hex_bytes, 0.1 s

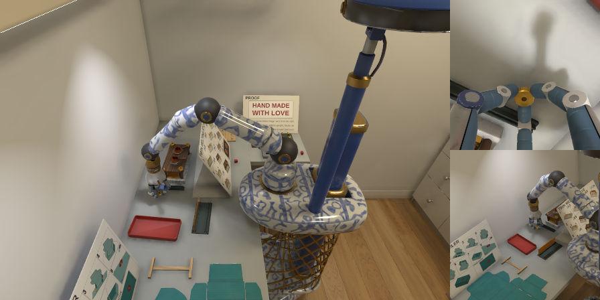R -300 955 874, 1 100 0, -100 1 2, 19, tips 0 -18 146, 15 8 146, -16 9 146. Base. Camera 993, 1 62 78, 100 -1 0

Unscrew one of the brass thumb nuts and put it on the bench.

7FC8038458057FE830F7A800800800800800800800800800800800800
